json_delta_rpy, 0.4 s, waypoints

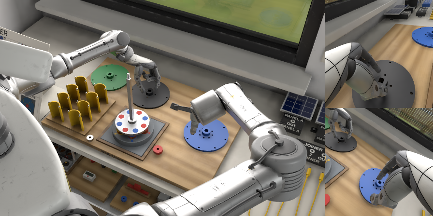R 629 144 141, -10 15 -98, 83 56 0, 23, tips 14 23 134, 17 78 136, 7 47 80, -11 44 71. L 667 455 53, -12 -41 -91, -96 29 0, 22, tips 14 -24 134, 16 -76 135, 7 -47 80, -11 -43 71. Camera 39 -471 1086, 42 56 -72, 80 -60 0

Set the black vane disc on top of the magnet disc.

{"right": {"position": {"x": 0.1, "y": 0.0, "z": 0.0}, "thumb": {"thumb_x": -0.3, "thumb_y": 0.2, "thumb_z": 0.0}, "index": {"index_x": -0.1, "index_y": -0.4, "index_z": 0.0}, "middle": {"middle_x": 0.5, "middle_y": 0.2, "middle_z": -0.3}, "ring": {"ring_x": 0.0, "ring_y": 0.0, "ring_z": 0.1}}, "left": {"position": {"x": -0.2, "y": 0.4, "z": -10.6}, "rotation": {"roll": 0.1, "pitch": 0.0, "yaw": 0.0}, "grip": 0.13, "thumb": {"thumb_x": 1.3, "thumb_y": -4.5, "thumb_z": 0.0}, "index": {"index_x": 0.1, "index_y": 5.8, "index_z": 0.2}, "middle": {"middle_x": 0.0, "middle_y": 0.0, "middle_z": 0.1}, "ring": {"ring_x": 0.0, "ring_y": 0.0, "ring_z": 0.1}}}
